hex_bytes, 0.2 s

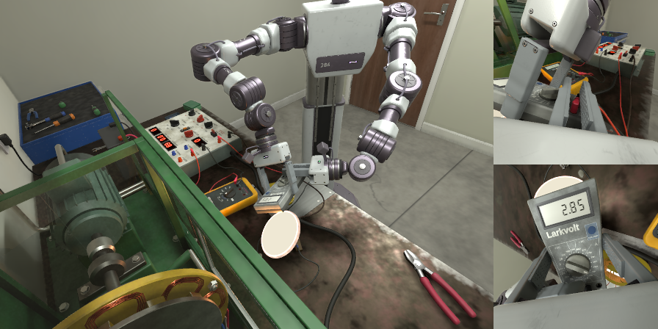R 38 570 568, 19 83 -53, -78 45 44, 87. L 48 543 632, -96 13 25, 27 23 94, 17. Camera 676, -7 62 78, 99 11 0

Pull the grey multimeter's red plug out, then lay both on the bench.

800800800800800800410800800800800800800FFF
